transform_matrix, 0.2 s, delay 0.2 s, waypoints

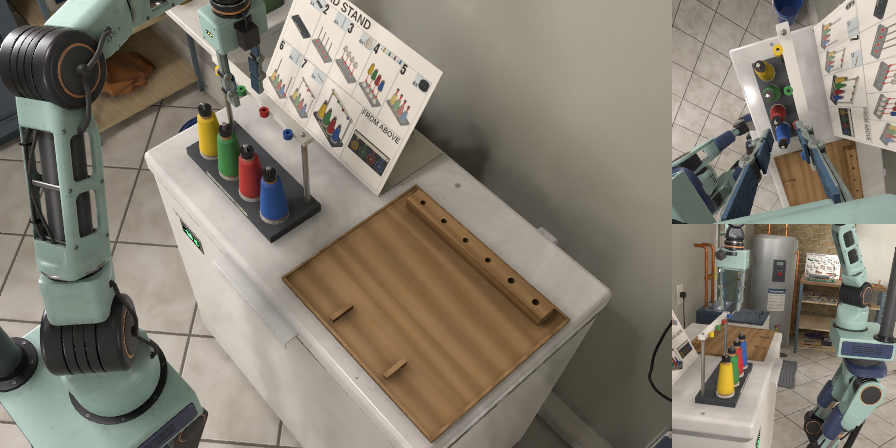R 503 244 294, 2 0 -100, 100 -8 2, 40. Base. Camera -35 -553 1209, 40 42 -82, 72 -70 -1
matrix: 0.083 0.996 0.017 0.503 0.997 -0.083 0.004 0.244 0.005 0.016 -1.000 0.294; gripper: 0.040
base: 0.000 0.000 0.000

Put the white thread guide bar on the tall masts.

matrix: 0.085 0.996 0.008 0.444 0.996 -0.085 0.006 0.211 0.007 0.008 -1.000 0.299
